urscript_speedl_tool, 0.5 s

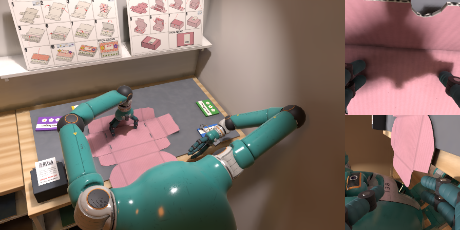R 208 937 742, -76 36 -54, 22 93 30, 49, tips 0 -34 145, 12 33 147, -12 33 147. L -119 996 900, 0 100 0, 89 0 45, 101, tips 0 59 146, 12 -58 147, -12 -59 147. Base. Camera 1024, 9 69 72, 99 -13 0

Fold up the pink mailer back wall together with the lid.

speedl(in_tool([-0.076, 0.048, 0.155, 0.31, 0.30, 0.07]), a=5) # right
rq_move(154) # right
set_thumb([0.000, 0.000, 0.000]) # right
set_index([0.000, 0.000, 0.000]) # right
set_middle([0.000, 0.000, 0.000]) # right
speedl(in_tool([0.000, 0.000, 0.000, 0.00, 0.00, 0.00]), a=5) # left
rq_move(57) # left
set_thumb([0.000, 0.000, 0.000]) # left
set_index([0.000, 0.000, 0.000]) # left
set_middle([0.000, 0.000, 0.000]) # left
set_base([0.000, 0.000, 0.000])
